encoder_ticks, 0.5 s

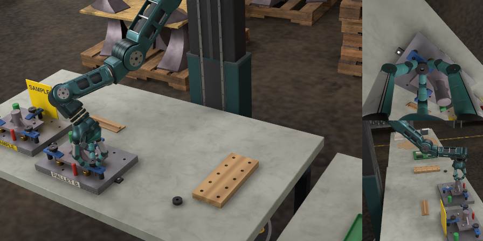R joints 17 40 47 36 -105 67, 551 -81 86, -1 -1 -100, 17 -98 1, 26, tips 0 -22 152, 18 10 153, -18 11 152. Torso joints 820. Base. Camera 1514 1020 1080, -68 -51 -52, -56 82 -8
2242,2503,2587,2456,853,2812,26,0,-22,152,18,10,153,-18,11,152,820,0,0,2048

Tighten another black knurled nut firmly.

2231,2307,2935,2396,1194,3511,11,0,-8,146,2,1,144,-3,1,144,820,0,0,2048
